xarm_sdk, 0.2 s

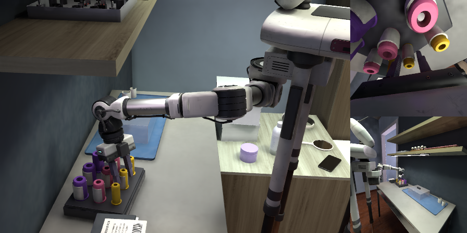R 533 472 868, -29 7 -95, -24 -97 0, 40. Base. Camera -20 1201 1555, 41 -79 -46, -88 -47 3
arm.set_servo_cartesian([532.8, 472.2, 868.5, -179.9, 17.6, -13.9])
arm.set_gripper_position(312)
base.move(0.0, 0.0, 0.0)

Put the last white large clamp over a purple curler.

arm.set_servo_cartesian([533.0, 472.0, 868.5, -179.9, 17.5, -13.9])
arm.set_gripper_position(351)
base.move(-0.2, 0.2, 0.0)
